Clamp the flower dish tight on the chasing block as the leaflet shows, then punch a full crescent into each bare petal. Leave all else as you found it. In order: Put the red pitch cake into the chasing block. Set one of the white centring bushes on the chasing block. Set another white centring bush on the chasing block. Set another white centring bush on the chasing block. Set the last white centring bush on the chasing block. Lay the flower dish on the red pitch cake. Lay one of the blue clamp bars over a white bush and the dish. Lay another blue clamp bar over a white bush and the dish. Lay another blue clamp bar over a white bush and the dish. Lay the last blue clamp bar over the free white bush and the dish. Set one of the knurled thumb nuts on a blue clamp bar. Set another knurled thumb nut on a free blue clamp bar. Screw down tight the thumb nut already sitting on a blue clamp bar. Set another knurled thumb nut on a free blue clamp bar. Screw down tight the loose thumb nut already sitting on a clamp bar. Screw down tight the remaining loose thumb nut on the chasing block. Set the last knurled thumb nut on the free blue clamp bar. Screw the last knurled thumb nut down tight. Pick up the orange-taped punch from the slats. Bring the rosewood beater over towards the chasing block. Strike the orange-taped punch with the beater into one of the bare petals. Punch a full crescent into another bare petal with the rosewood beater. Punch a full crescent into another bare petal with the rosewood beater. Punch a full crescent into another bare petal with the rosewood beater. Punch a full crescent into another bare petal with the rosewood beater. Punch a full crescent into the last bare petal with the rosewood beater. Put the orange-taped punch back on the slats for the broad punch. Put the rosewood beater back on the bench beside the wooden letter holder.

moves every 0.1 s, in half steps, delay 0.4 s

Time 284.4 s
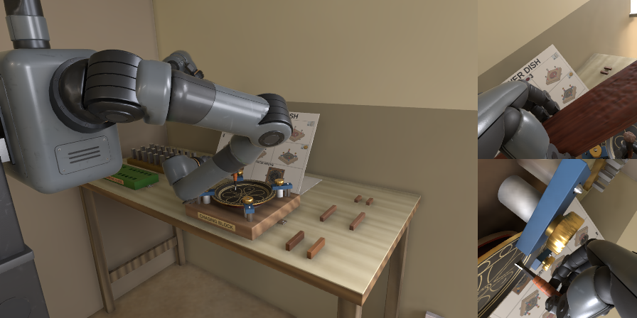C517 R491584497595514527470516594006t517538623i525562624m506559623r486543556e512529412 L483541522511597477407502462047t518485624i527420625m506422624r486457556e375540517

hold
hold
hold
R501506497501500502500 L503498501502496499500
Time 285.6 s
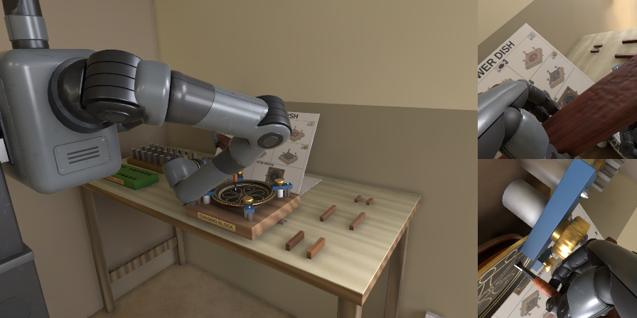C517 R491584497595513528470514594006t516538623i525562624m506559623r486543556e512529412 L485570523504600492404501471047t516485624i527420625m506421625r486457556e374547514

L497680492536494511500
L497608492520498508500
L501444502490504497500
L505352507473506490500
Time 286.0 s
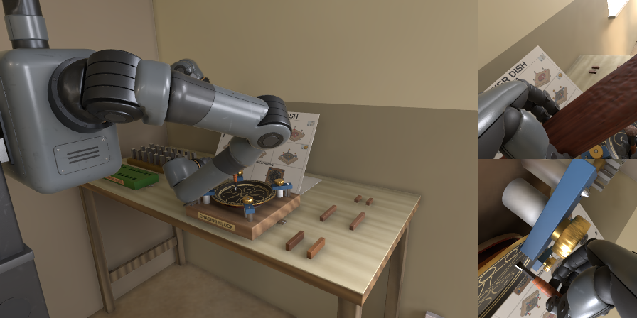C517 R491584497595513528470514594006t516538623i525562624m506559623r486543556e512529412 L486547524510597479404504473047t516485624i527420625m506421625r486457556e377541517

R499506496500500500500 L503374503474504492500e521452522
L499536498507498502500
L497680492537492510500
L497612492520496508500
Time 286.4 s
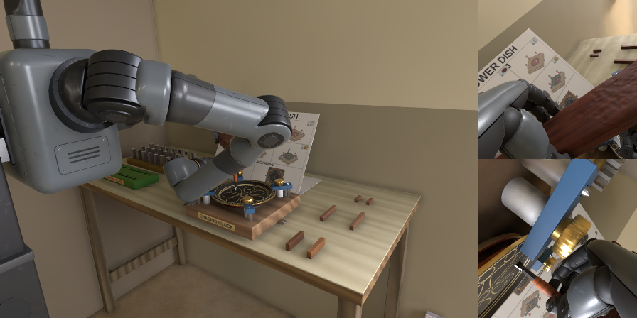C517 R491584497595513528470514594006t516537623i525562624m506559623r486543556e512529412 L486558524507599485404503472047t516485624i527420625m506421625r486457556e374546514

L501442502488504496500
L503352509473506490500
L501374504476504492500t507457486
L499538498508498504500
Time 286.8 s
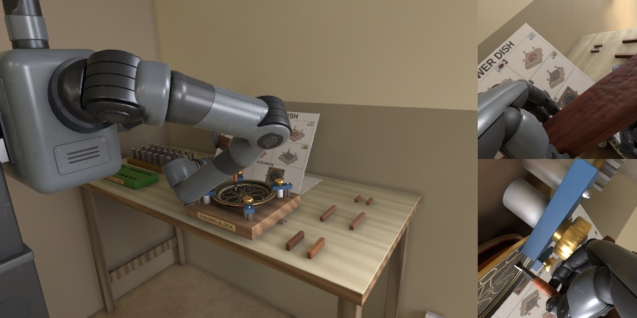C517 R491584497595513528471514595006t516537623i525562624m506559623r486543556e512530412 L485570523504600492404502471047t516485624i527420625m506421625r486457556e373546514

L497682492536494513500
L497612492522498507500
L502444499490502495500
Rt507535482i499484494m500479488 L505354507473504490500
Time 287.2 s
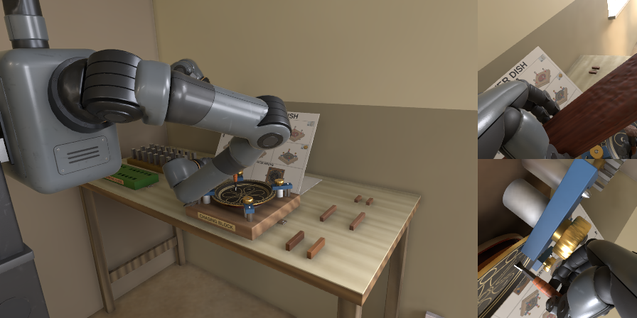C517 R491584497595513528471514595006t516537623i525562624m506559623r486543556e512530412 L486547524510597479404504473047t517485624i527420625m506422625r486457556e376540517

L501376504474506492500
L499538498507498502500
L497682492537492510500
L497608492520498508500
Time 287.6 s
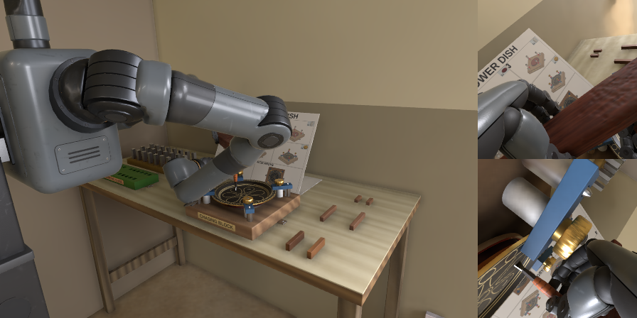C517 R491584497595513528471514595006t516537623i525562624m506559623r486543556e512529412 L486558524507599485404503472047t518485624i527421625m506422624r486457556e374545514

L501446502489504498500t504457485
L503354509473504490500e520446527
L501378504476504492500e519452523
L499536498507498502500
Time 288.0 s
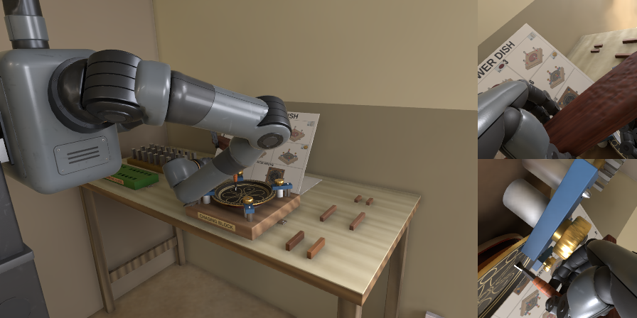C517 R491584497595513528471514595006t516537623i525562624m506558623r486543556e512530412 L485570523504600492404502471047t519485624i527420625m506422625r486457556e374547514

L499682492536494511500
L499608492522498507500
L500446500490502497500
L503354508473504490500
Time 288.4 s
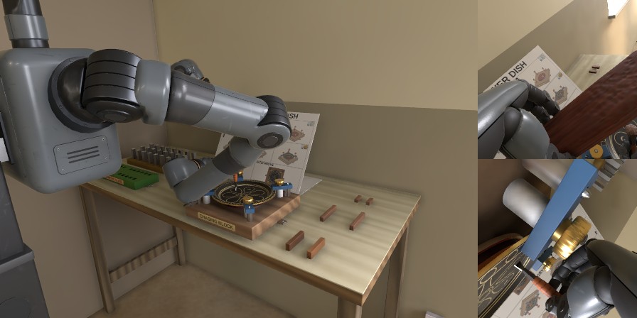C517 R491584497595513528471514595006t516537623i525562624m506558623r486543556e512529412 L486548524510597480404504473047t518485624i527421625m506422625r486457556e376540517

L502376506474506492500t503457485
L500536500507500502500
L499682492536492511500
L497612491522496507500
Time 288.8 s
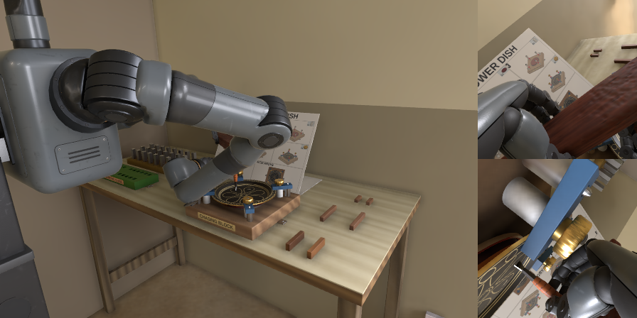C517 R491584497595513528471514595006t516537623i525561624m506558623r486543556e512529412 L486559524507599485404503472047t518485624i527421625m506422625r486457556e374545515

L500444500490502497500
L503354509473506490500
R499502498 L501356504470506492500
R499482498 L493408492481502494500
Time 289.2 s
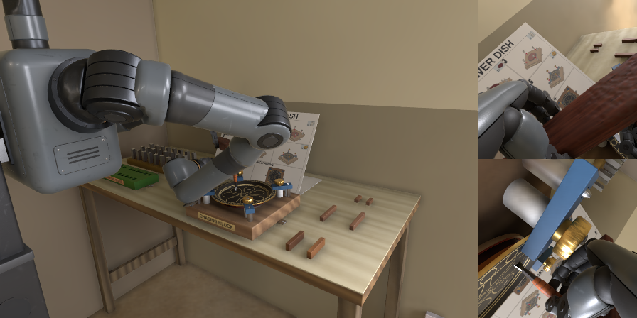C517 R491584497595513528471514595006t516537623i525561624m506558623r486543556e512530412 L485571523504600492404502471047t516485624i526421625m506421625r486457556e373546514

R498462494e509476497 L484466478
R483464474e509480495 L477494472498498501500
R466480452 L477494470
R467502454 L479492469498498501500
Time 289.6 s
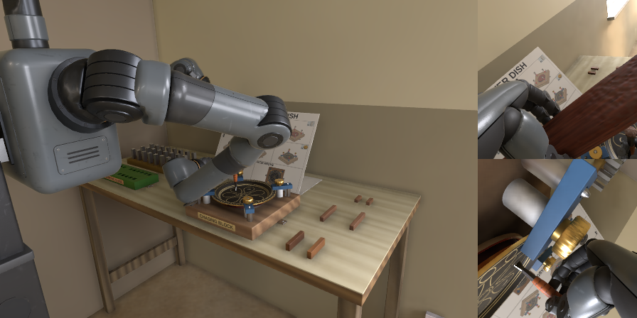C517 R491584497595513528470515594006t517537623i525562624m506558623r486543556e512529412 L486544524510596475404503474047t515485623i526421625m506422625r486457556e377540517

R479516469 L482494472498498501500
R490524484 L488498485t507457485
R497524497t506535481m500481489
R498520501
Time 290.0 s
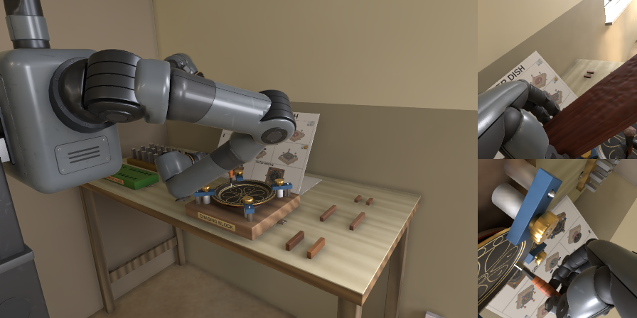C517 R486578490595514528470515594006t517537623i525562624m506558623r486543556e514527410 L481542518510596474404503473047t515485623i526421625m506422625r486457556e374540517

R500516500
R499508498
R499506498
hold
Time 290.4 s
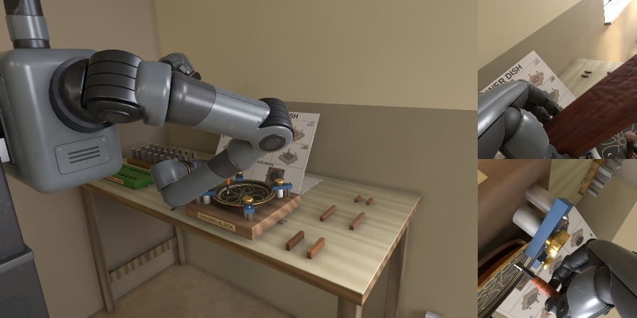C517 R485583488595513528470514594006t517537623i525562624m506558623r486543556e513530410 L479542515510596474404502472047t516485624i526421625m506422625r486457556e372542517

L500498500
hold
Le512520487
L502496499e531544468
Le542554456
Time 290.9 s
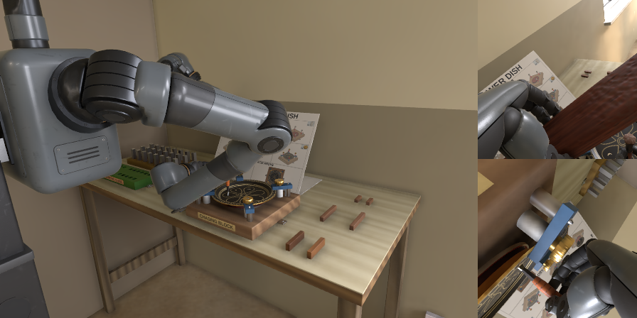C517 R484584488595513528471514595006t517537623i525562624m506558623r486543556e512532410 L479542515510596474404502472047t516485624i526421625m506422625r486457556e372542517

L502498499e545550453
L500498500500500500500e555556440
Le553544439
Le550532444
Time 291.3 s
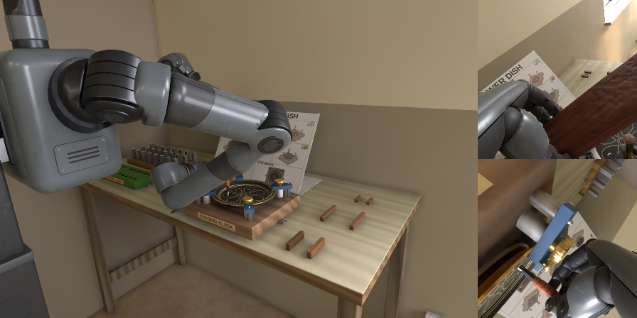C517 R484584488595513528470514595006t517537623i525562624m506558623r486543556e512532410 L479542515510596474404503472047t516485624i526421625m506422625r486457556e375546514

Le552526442
Le541518454
hold
hold
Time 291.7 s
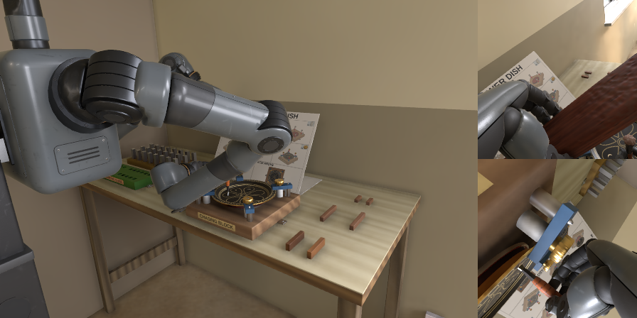C517 R484584488595513528471514595006t517537623i525562624m506558623r486543556e512532410 L479542515511596474404503471047t516485624i526421625m506422625r486457556e385556503

hold
R503504501497500503500 L497490499513498495500e483500512
R505504502495500504500 L497504497530496494500e458508519
R503504501495500504500 L502614493545498508500
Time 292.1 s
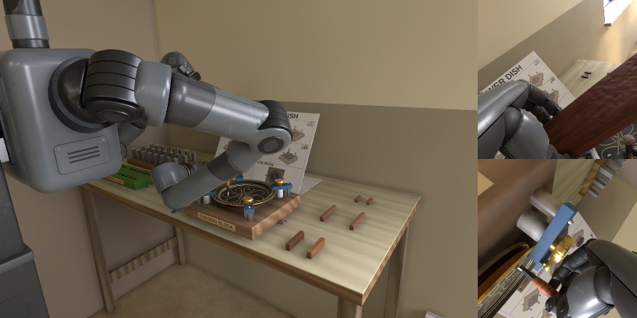C517 R484584488595513528470514595006t517537623i525562624m506558623r486543556e512532410 L479542515511596473404503471047t516485624i526421625m506422625r486457556e393560494

L505708490549500519500
L502612493522500509500
L499442503489500493500
L498354507472500487500
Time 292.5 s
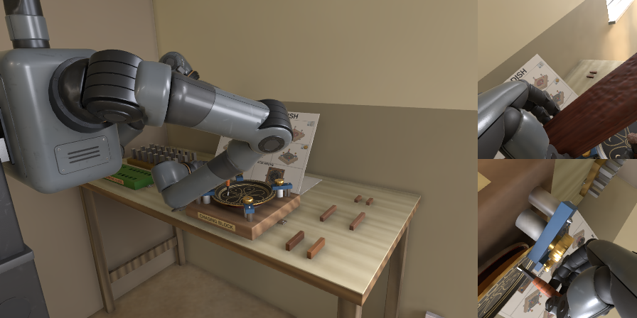C517 R485584488595515528470515594006t517537623i525562624m506558623r486543556e512531410 L479542515513598484405508470047t516485624i526421625m506422625r486457556e389560496

L497374503475502488500
L501536497508500504500
L506680494536500517500
L501610496518500510500
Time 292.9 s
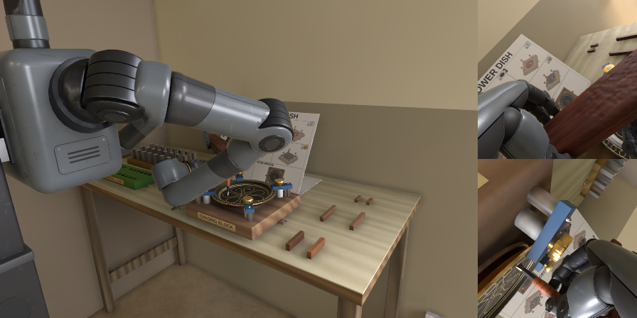C517 R485584489595516527470516594006t517537623i525562624m506558623r486543556e513531410 L479560515508600500405508471047t517485624i526421625m506422625r486457556e381566493

L496442501490500495500
L498356505474500486500
L497378503475502488500
L502536499506500504500
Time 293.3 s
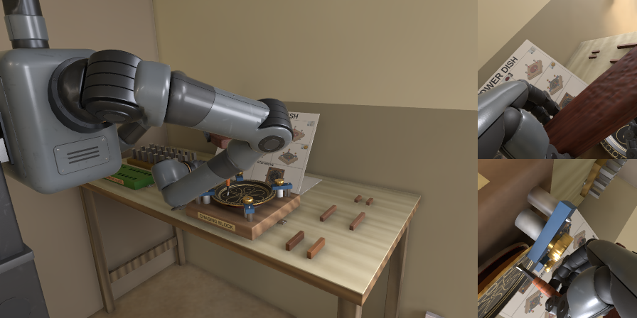C517 R485584488595516528470515594006t517537623i525562624m506558623r486543556e513531410 L480564515506600503404507471047t517485623i526421625m506422625r486457556e380567493

L506682494536498519500
L501610496520500510500
L496448501490502495500
L496356508474500486500
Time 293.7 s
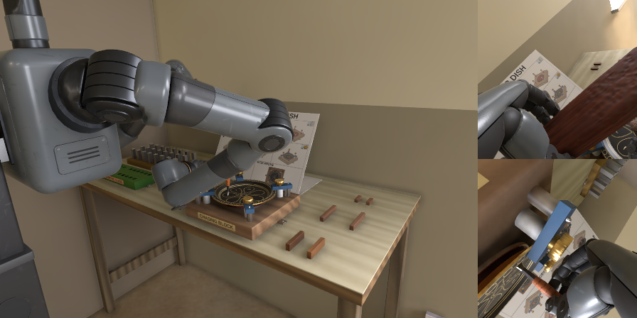C517 R485584488595516528470515594006t517537623i525562624m506558623r486543556e513531410 L479546515513599490405510471047t517485623i526421625m506422625r486457556e386562496

L497376503477500489500
L503536497508500504500
L506682492536500517500
L501614496520500510500
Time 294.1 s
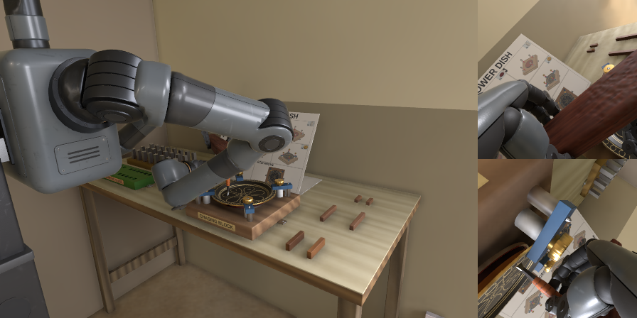C517 R485584489595516528470516594006t517537623i525562624m506558623r486543556e513531410 L479560515508600500404507471047t517485623i526421625m506422625r486457556e381566494

L497448503490500495500
L496356508474500486500
L497378503477502489500
L503540497508500504500
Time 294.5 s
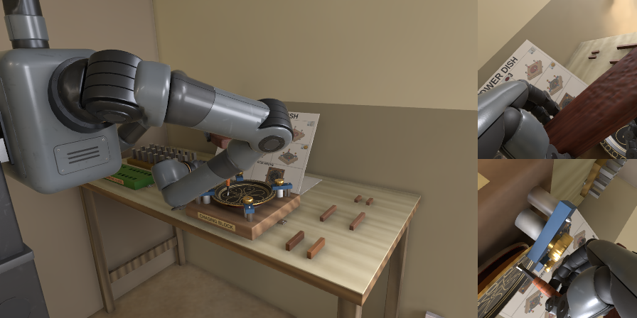C517 R485584488595516528470515594006t517537623i525562624m506558623r486543556e513531410 L480564515506600503404507471047t517485623i526421625m506422625r486457556e380566493

L506682494536498517500
L501614496520500510500
L496446501490502495500
L496358506475502488500
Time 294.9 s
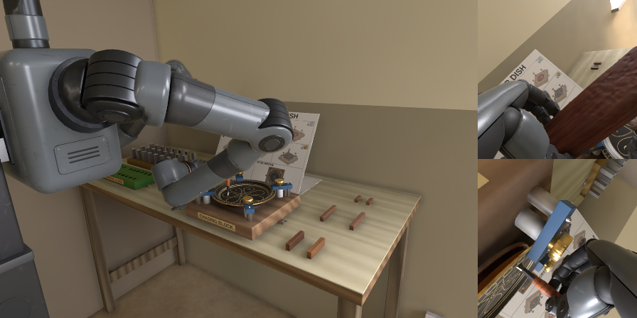C517 R485584489595516528470515594006t517537623i525562624m506558623r486543556e513531410 L479546515512599491405509471047t517485623i526421625m506422625r486457556e386562496

L497378503477500489500
L504536499507498502500
L506682494534500518500
L499614496521502512500
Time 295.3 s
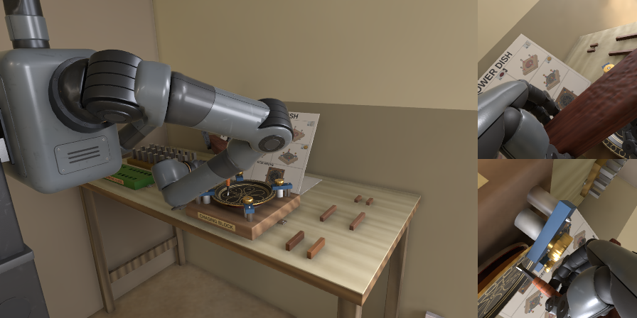C517 R485584489595516528470516594006t517537623i525562624m506558623r486543556e513531410 L479560515508600500405507471047t517485623i526421625m506422625r486457556e380566494

L496448501490500495500
L498356505474500486500
L497378503477500489500
L502538499508500504500
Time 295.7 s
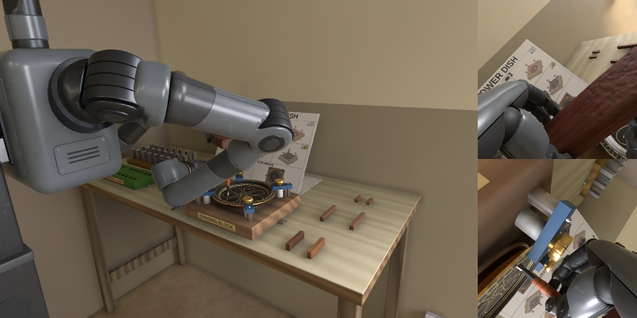C517 R485584488595516528470515594006t517537623i525562624m506558623r486543556e513531410 L480564515506600503404507471047t517485623i526421625m506422625r486457556e379566493

L506682494536500517500
L501612496520500510500
Rt506536480m500481490 L496446501490500495500
L496358506474500486500
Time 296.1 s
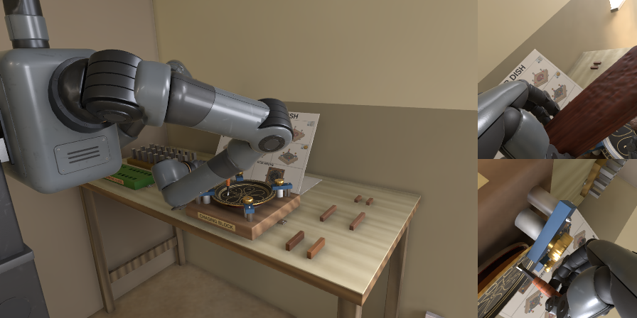C517 R485584489595516528470515594006t517537623i525562624m506558623r486543556e513531410 L479546515512599491405509471047t518485623i526421625m506422625r486457556e386562496

L497378503477502489500
L503536497508500504500
L506682494534498518500
L501612496518500510500e461534473
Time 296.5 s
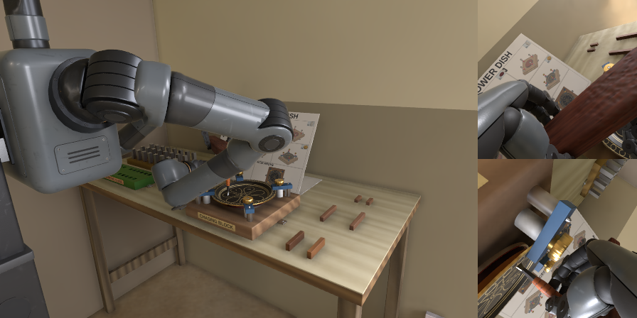C517 R485584489595516528470516594006t517537623i525562624m506558623r486543556e513531410 L479561515508600500405507471047t518485623i526421625m506422625r486457556e380566494

L494446502490502495500
L496356506474502486500t503457486i499523495
R501500497 L497356503472500487500
R501482496e504486501 L502410489482500491500e531466523
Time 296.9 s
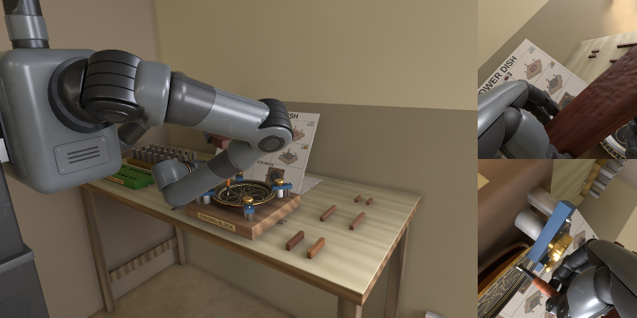C517 R485584489595516528470515594006t516537623i525562624m506558624r486543556e513531410 L480565515506600503405507471047t518485623i526421625m506422625r486457556e379566493

R503462490500498500500e512472492 L508466476e503480520
R509466465500486500500e526456459 L510492469e497492510
R517484439500474500500 L509494465
R516504442500476500500 L511492464
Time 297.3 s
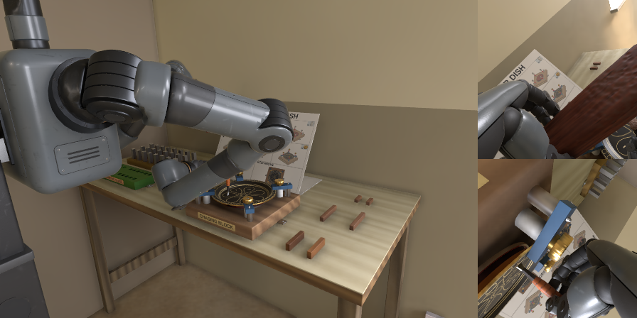C517 R485584488595516528470516594006t517537623i525562624m506559624r486543556e513531409 L479545515513599490405509471047t516485623i526421625m506422625r486457556e387562496

R511518460500484500500 L512494466498500501500
R505524483 L505496483
R501524497
R497520503 Lt506457485
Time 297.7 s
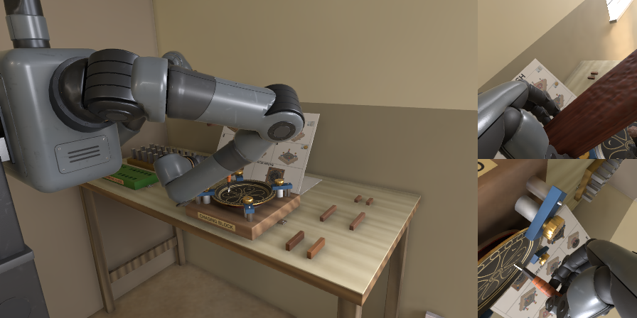C517 R487578482592516537461516591006t517538623i525562624m506559624r486543556e518522401 L481541509514598487405510470047t515485623i526421625m506422625r486457556e388559498

R498516501 L497498499499500498500
hold
R501508496
hold
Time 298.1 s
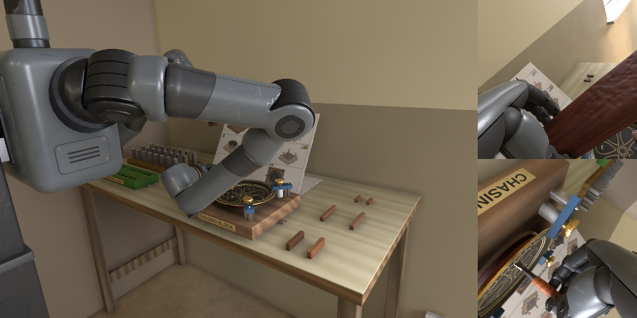C517 R488583477589516543454516588006t517538623i525562624m506559624r486543556e519521395 L483540505514598487405509470047t515485623i526421625m506422625r486457556e389559497

hold
L501498502
R499508498500500500500
R499506496502500499500 L502494499504498505500
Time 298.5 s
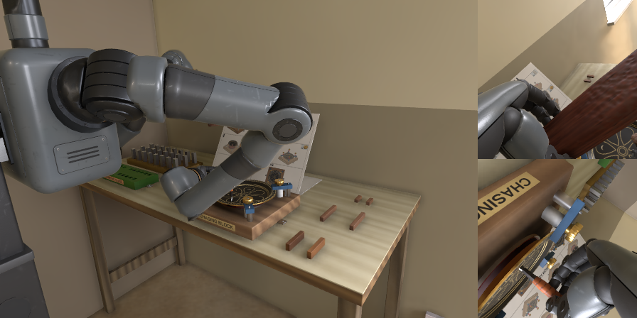C517 R488584477589515543454515588006t516537623i525562624m506559624r486543556e519522396 L482540504514598487405510470047t516485623i526421625m506422625r486457556e389559497

R499506496506500498500 L504514499512498511500
L509624495532498518500t507457485
L507710491546500522500
L500608494522502509500
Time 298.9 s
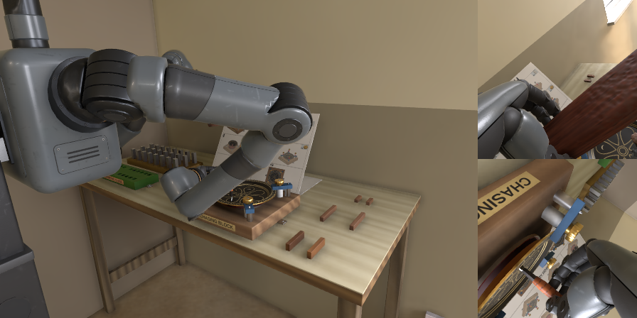C517 R488584478589515544454515588006t516537623i525562624m506559624r486543556e519523396 L482540504514598487405510470047t516485623i526421625m506422625r486457556e389559497

L496442501489502493500
L496352508472500487500
Rt508535481m500480489 L498376505475500490500
L503536497508500504500
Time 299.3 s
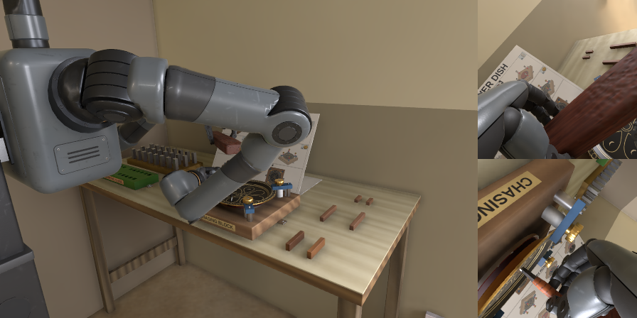C517 R488584477589513544455512588006t516537623i525562624m506559624r486543556e518524396 L483564504502600508405504470047t517485623i526421625m506422625r486457556e382563496

L506680492536500517500
L501610496520500510500
L497446503489500493500
L496358508474500486500
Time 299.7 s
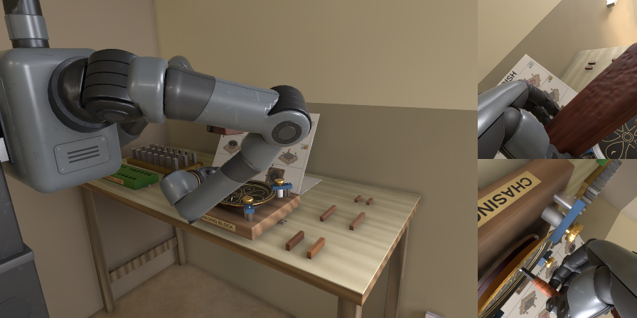C517 R488584477589513544455513588006t516537623i525562624m506559624r486543556e518524396 L482545504508600495405507470047t518485624i526421625m506422625r486457556e388559498

L497376503475500490500t503457486
L503538497506500504500
L506682492536500517500
L501612496520500510500
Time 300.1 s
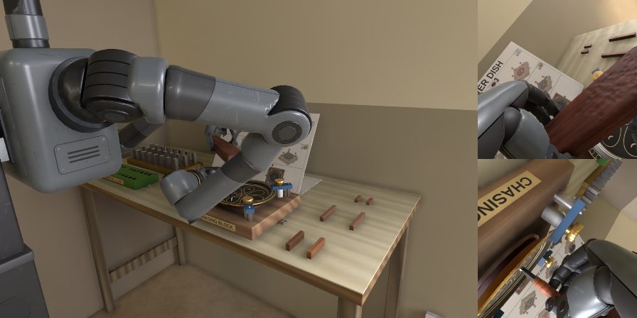C517 R488584477589513544455513588006t517537623i525562624m506559624r486543556e518524396 L483560504504600505405505470047t518486624i526421625m506422624r486457556e383563496

L497448503490502495500
L496356508474500486500
L497380503477500489500
L504538499508500504500
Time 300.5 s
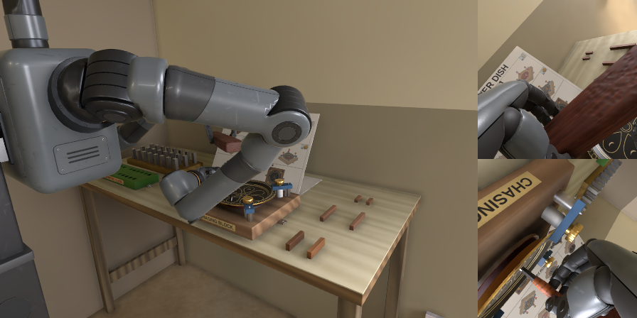C517 R488584477589513544455513588006t517537623i525562624m506559624r486543556e518524396 L483563504502600507405505470047t517485623i526421625m506422625r486457556e382564495

L506684494536500517500
L501614496521500512500
L496448501490500495500
L496356508474500486500
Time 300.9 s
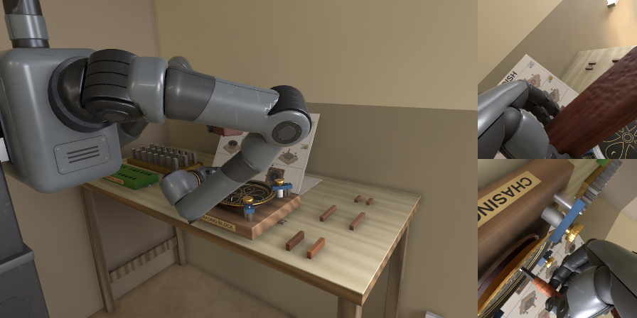C517 R488584477589513544455513588006t517537623i525562624m506559624r486543556e518524396 L482545504509599495405507470047t516485623i526421625m506422625r486457556e388559497

L498378505475500490500
L503540497508500504500
L506684492536500517500
L499612496520500510500
